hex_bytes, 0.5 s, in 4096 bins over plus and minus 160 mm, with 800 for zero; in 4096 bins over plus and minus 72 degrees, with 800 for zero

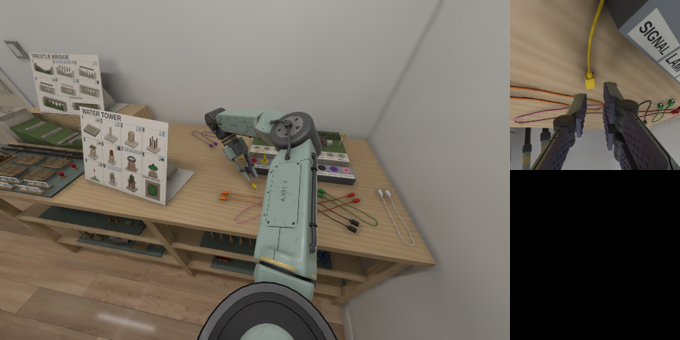R -18 477 484, 49 76 -43, 81 -22 54, 18. Base. Camera 533, 0 68 73, 100 0 0

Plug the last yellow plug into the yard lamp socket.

89B7AB9227D377D812D9B800800800
